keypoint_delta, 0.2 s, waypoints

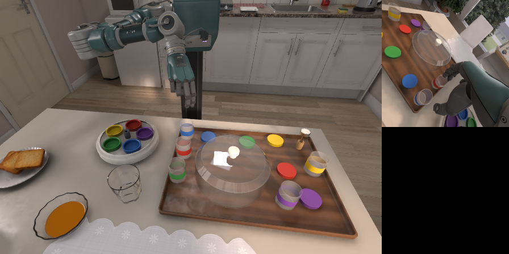R -21 344 578, -1 100 0, 28 0 -96, 67, tips 15 6 124, 24 88 126, 6 88 125, -10 40 67, -22 39 60. Base. Camera 529, -1 63 77, 100 2 0

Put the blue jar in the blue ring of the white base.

R499550500505500491499500509t500505500i500498500m500498500r500500500l500500500
